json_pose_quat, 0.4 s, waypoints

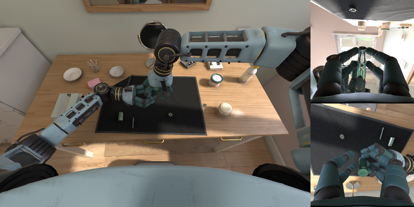R 416 -3 183, 0 14 -99, -18 97 14, 33, tips 19 -25 131, 19 24 131, -19 24 131, -19 -24 132. L 433 12 132, -3 -99 -10, 100 -2 -3, 13, tips 19 15 130, 19 -14 130, -19 -18 130, -19 15 130. Base. Head 0 60. Camera 120 1 618, 49 0 -87, 0 -100 0
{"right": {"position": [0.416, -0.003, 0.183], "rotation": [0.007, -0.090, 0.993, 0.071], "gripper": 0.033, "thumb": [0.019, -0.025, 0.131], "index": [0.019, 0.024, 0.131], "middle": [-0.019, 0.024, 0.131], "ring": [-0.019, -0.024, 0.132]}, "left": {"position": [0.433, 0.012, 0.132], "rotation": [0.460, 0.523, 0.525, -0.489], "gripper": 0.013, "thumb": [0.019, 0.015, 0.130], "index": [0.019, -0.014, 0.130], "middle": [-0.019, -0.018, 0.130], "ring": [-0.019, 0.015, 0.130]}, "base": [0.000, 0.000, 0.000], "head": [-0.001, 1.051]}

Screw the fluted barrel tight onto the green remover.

{"right": {"position": [0.422, -0.013, 0.182], "rotation": [0.028, -0.414, 0.908, 0.062], "gripper": 0.032, "thumb": [0.019, -0.024, 0.131], "ring": [-0.019, -0.025, 0.131]}, "left": {"gripper": 0.000, "thumb": [0.019, 0.000, 0.123], "index": [0.019, 0.012, 0.116], "middle": [-0.018, 0.013, 0.114], "ring": [-0.018, -0.015, 0.112]}, "head": [-0.002, 1.051]}
